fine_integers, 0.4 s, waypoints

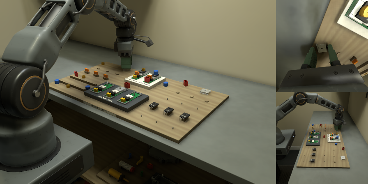R 629 138 41, 1 0 -100, -85 -52 0, 35. Base. Camera -215 -549 426, 72 54 -43, 59 -81 -2
62857,13762,4101,27414,-15318,108,3480,0,0,0

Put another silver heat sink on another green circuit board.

62866,13776,2885,27418,-15316,114,3480,0,0,1
